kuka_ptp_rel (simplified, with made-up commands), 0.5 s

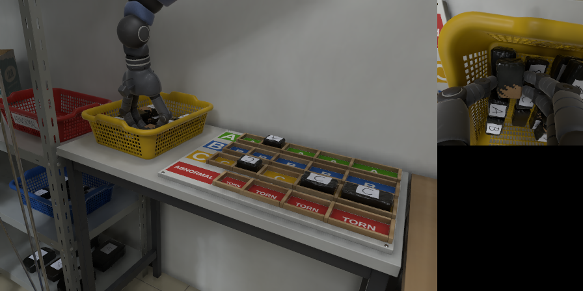R joints 81 27 -126 124 -58 -38 82, 502 -99 57, 17 2 -99, -16 99 -1, 45, tips 0 -34 177, 15 33 178, -15 33 178. Torso joints 891. Base. Camera -123 -772 398, 76 52 -39, 59 -81 5

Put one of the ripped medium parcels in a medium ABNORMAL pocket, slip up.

PTP_REL {A1 -0.01, A2 0.02, A3 -0.02, A4 0.17, A5 -0.07, A6 -0.12, A7 0.15}
GRIP(29.9)
